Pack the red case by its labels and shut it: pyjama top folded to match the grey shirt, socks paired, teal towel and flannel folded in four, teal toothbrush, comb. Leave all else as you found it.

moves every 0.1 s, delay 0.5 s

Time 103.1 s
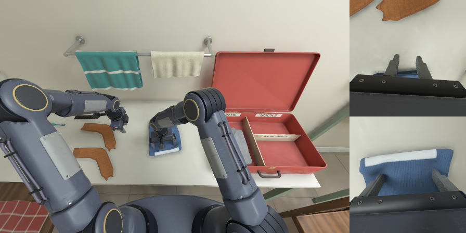C550 R486691353504600502402504480108e521571319 L431666367500599514495486599037e418555302 E500550

R514501491500486500500
R515501492500486499500
R511501495500490499500
hold
R502501498499499500500
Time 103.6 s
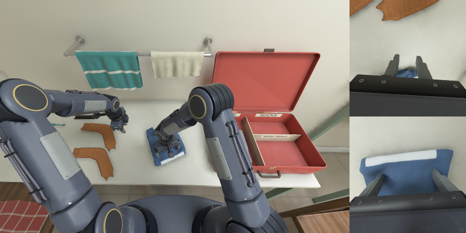C550 R493691343504600503409505459108e524565317 L431666367500599514495486599037e418555302 E500550

hold
hold
hold
R502501499
R507501498500495499500
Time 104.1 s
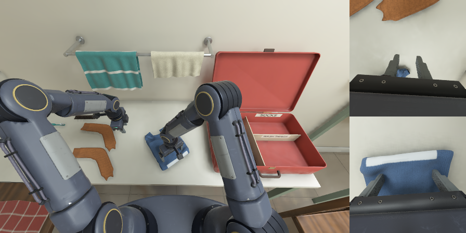C550 R497691340503600503419505442108e528564317 L431666367500599514495486599037e418555303 E500550

R512502497501489499500
R515501496501486500500
R515501496500486500500
R514501498500486499500
R514501499500485499500
R513501500500485499500
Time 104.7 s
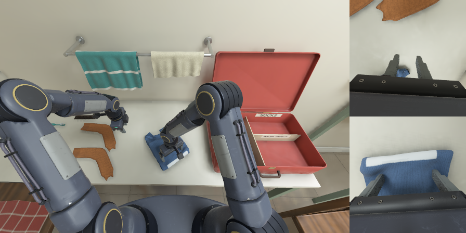C550 R498691340504600503420505440108e529564317 L431666367500599514495486599037e418555302 E500550

R513501500500486500500
R513501501500486500500
R513501502500486500500
R512501503500485499500
R511501504501485499500
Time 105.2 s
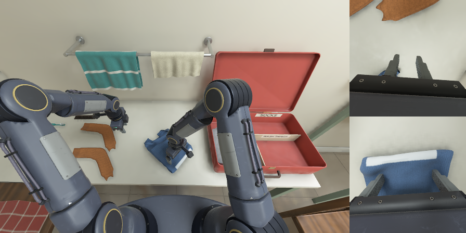C550 R505691339503600504438505421108e535562318 L431666367500599514495486599037e418555303 E500550

R510501505501486500500
R509501505500486500500
R509501505500486500500
R509500506501486500500
R508500507501486499500
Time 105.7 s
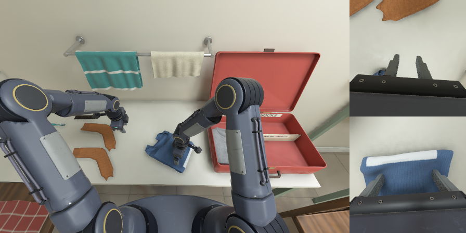C550 R510691340502600504461504408108e542563320 L431666367500599514495486599037e418555302 E500550

R507501507500486499500
R506501507500485500500
R506501507501485500500
R504500508501486500500
R504501508500486500500
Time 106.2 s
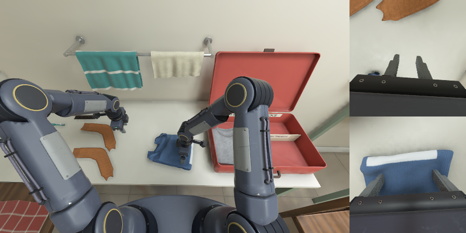C550 R515691343500600505486505401108e549564322 L431666367500599514495486599037e418555302 E500550

R503501508500486500500
R502500508501486500500
R502501508501485500500
R502501508501485500500
R501501508500486500500
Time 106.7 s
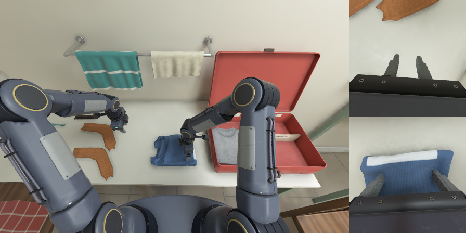C550 R517691347500600505512505401108e555567323 L431666367500599514495486599037e418555303 E500550

R500500508500486500500
R499501508501485500500
R498501508501485500500
R498501507500486500500
R498500507500486501500
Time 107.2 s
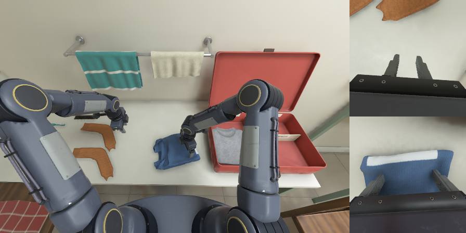C550 R518691352499600504537504407108e560570325 L431666367500599514495486599037e418555302 E500550

R497501507501486501500
R496501506501486500500
R496501506500486500500
R496501506500486500500
R495501505501485500500
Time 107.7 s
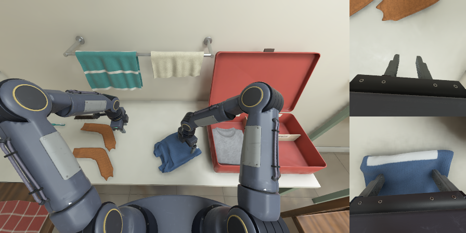C550 R517691356498600503560504420108e563574327 L431666367500599514495486599037e418555302 E500550

R494500504501485501500
R494500505500486501500
R495501504500486500500
R494501503501486500500
R493501503501485500500
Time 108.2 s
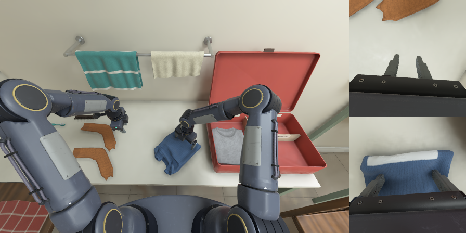C550 R515691360497600502578504438108e565578329 L431666367500599514495486599037e418555302 E500550

R493501503500485500500
R493501503500485501500
R493501502500486501500
R493500501500486500500
R492501500500486500500
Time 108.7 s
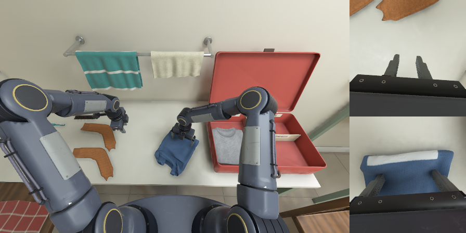C550 R512691362496600502592504460108e565581330 L431666367500599514495486599037e418555302 E500550

R493501500500486501500
R495501500500489501500
R497501500500493500500
hold
hold
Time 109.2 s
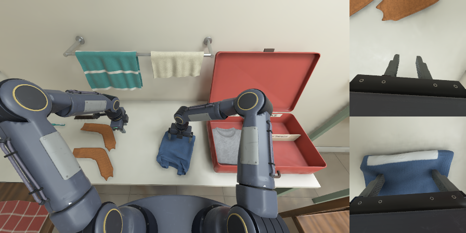C550 R508691364496600500599504486108e563584332 L431666367500599514495486599037e418555302 E500550

hold
hold
hold
hold
hold
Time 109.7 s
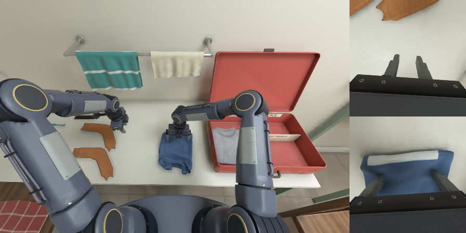C550 R505691364496600499600504501108e562586332 L431666367500599514495486599037e418555302 E500550

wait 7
R500498499 L508500500499500500500
R500496499500501500500 L515501501498501500503
R501494499501502500500 L520502502
R501492499501502500497 L521502502499501500500
R501491499500503500500 L523502502498501500500
R500491499500503499500 L523503502498501500500
R500491500500503499500 L525503502498501500500
R501491499500503499500 L525503502498501500500
R502491499500503499500 L525503502497501500500
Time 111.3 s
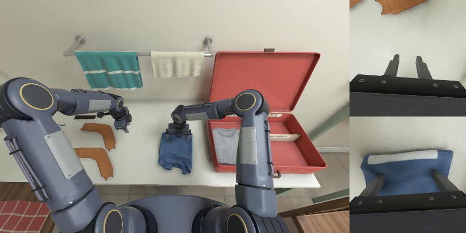C550 R505689364497600500600503500108e562585332 L436667368500599512496488599039e420555305 E500550

R501492499500504499500 L524503502497501500504
R501493500500504499500 L524504502498502500500
R501495500500504499497 L522503502498502500500
R501496500500508499500 L520503501498501500500
R502497500500512500491 L518503501498501500500
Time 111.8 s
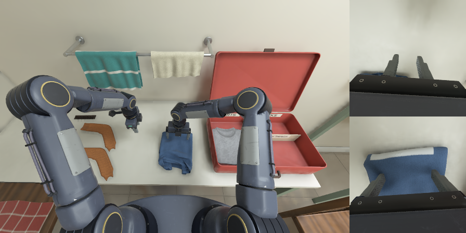C550 R505685364498600500600502494105e562582331 L448669369500600508498492600040e426558310 E500550

R503497500499515500500 L516503500498501500500
R505498500499517499484 L516503500
R506498501499517499500 L516503500499500500500
R507498502499518499494 L517503500498500500500
R509498503499519499500 L517502500
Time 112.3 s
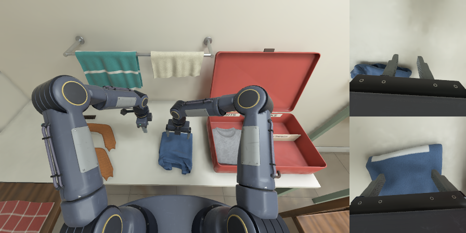C550 R506682364500600500599500485105e561579330 L460671371500600503501497600044e433561316 E500550

R510498503499519499494 L515502500499501500500
R510498503499518500500 L514502500499501499500
R511499503499518500494 L514503500498501499500
R511499503499518499500 L513503500498500500500
R511498503499518499494 L512502500498500500500
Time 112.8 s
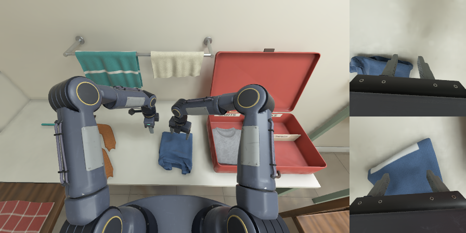C550 R508681365501600498590499455083e561577329 L469673372500600500501500600044e438564319 E500550

R510498503499518499500 L511502500
R510499504499518499494 L510503499499501500500
R509499504499518500500 L509503499499501500500
R509499503499518500494 L508503500498500500500
R509499502499518499500 L507503500
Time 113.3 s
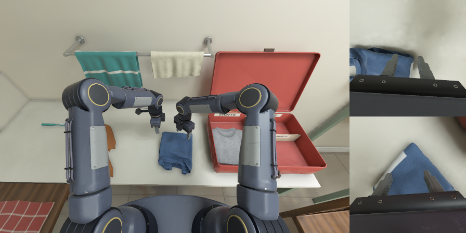C550 R514681367501600496569496427071e562576328 L477675372501600497502503600044e442567322 E500550

R507499502499516499495 L506503500499501500500
R505499502499516499500e503503501 L504503499499501500500
R505499502499516499500e503504501 L504504499
R504500501499512500500e500502501 L503504500499500500500
R503501501500509500497e499501501 L502504500
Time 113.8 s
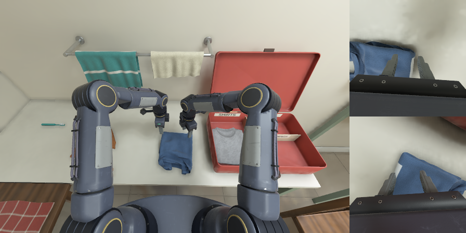C550 R519680369500600494540494409053e563575327 L482676373501600494503506600044e446571325 E500550

R502502501500507499500 L502504499
R502503500500505499500 L501505499
R501504500500504500500 L501506499
R501506500500504500500 L501506499
R501506500500504500500 L501505500
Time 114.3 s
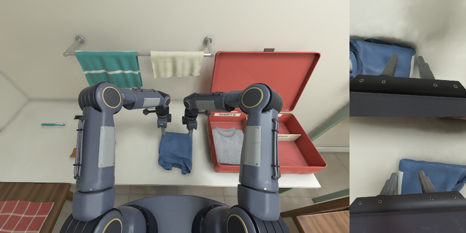C550 R522680371499600492513492401048e564575327 L485679373500600491504509600044e448573326 E500550

R501505500500504500500 L501505500
R501505500500504500500 L500505499
R500504499500503499500 L500504499
R500502499
hold
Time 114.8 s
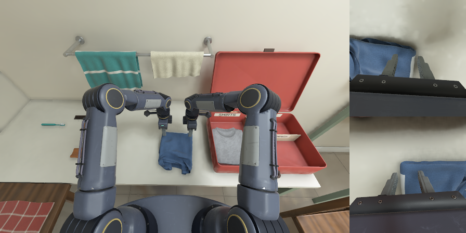C550 R523683372499600492502492400045e563577328 L485682373500600491504509600044e449575327 E500550

hold
L500500499
R500502499 L500502499
R499504499 L500504499
R500505499 L500505499
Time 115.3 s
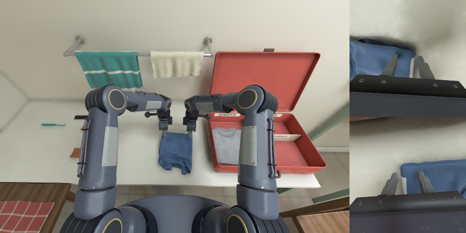C550 R523685372500600491496491400045e562578329 L486684373500600491504509600044e449577328 E500550

R500505498 L500505499
R500505498 L500505499
R499504499 L500505499
R499504499 L500505499
R500505499 L500505499
R500505499 L499505498500501500500
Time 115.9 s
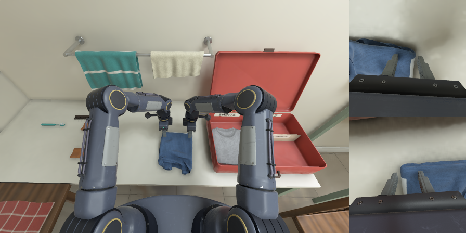C550 R523687372500600491496491400045e562579329 L486686373500600491504509600044e449578329 E500550

R500503499 L499503498
hold
hold
L500500499
R500501499 L500501499
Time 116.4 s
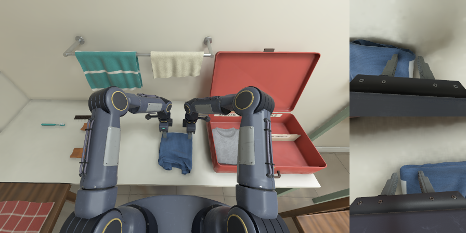C550 R523690372500600491496491400045e561581330 L486689373500600491504509600044e450580330 E500550

R500502499 L500502499
R500503499 L500502499
R500502499 L500502499
R500502499 L500502499
R500502499
L500501499
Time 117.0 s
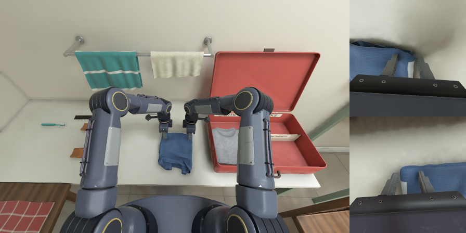C550 R523691372500600491496491400045e561581330 L486690373500600491505509599044e450581330 E500550

L500502499
hold
hold
R500501499500501500493 L500501499500500500494
R500501498
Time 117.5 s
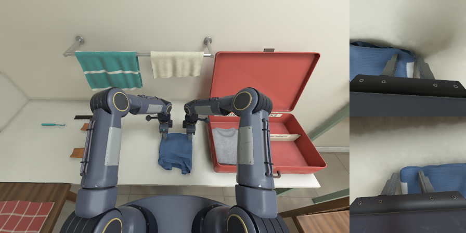C550 R523692372500600491496491400045e561582331 L486691373500600491505509599044e450581330 E500550

R500501497501500500487 L500501498501500500488
R500501497 L500500497
R500501497500500500481 L500500496500500501482
R500501497
R500502497500500500492 L500502498501500500492
R500502497 L499502497
